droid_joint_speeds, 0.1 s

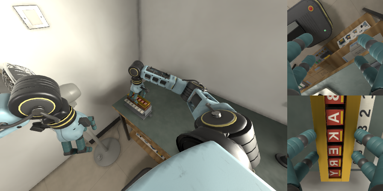R joints 49 51 -44 98 67 -104 -67, 487 -293 884, -1 0 -100, -19 98 0, 49, tips 19 -32 130, 19 33 131, -19 33 131, -19 -33 130. L joints 93 27 -79 118 -82 100 62, 347 33 1006, 0 0 -100, 87 -50 0, 61, tips 19 38 131, 19 -38 131, -19 -39 132, -19 39 131. Torso joints 664. Base. Head -38 46. Camera 117 -51 1365, 54 -43 -72, -62 -79 0

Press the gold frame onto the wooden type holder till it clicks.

[-0.04, -0.01, -0.02, -0.03, -0.04, 0.06, -0.02, 0.69, 0.000, 0.000, 0.000, 0.000, 0.000, 0.000, 0.000, 0.000, 0.000, 0.000, 0.000, 0.000, 0.00, 0.00, 0.00, 0.00, 0.00, 0.00, 0.00, 0.45, 0.000, 0.000, 0.000, 0.000, 0.000, 0.000, 0.000, 0.000, 0.000, 0.000, 0.000, 0.000, 0.000, 0.000, 0.000, 0.00, 0.00, 0.00]
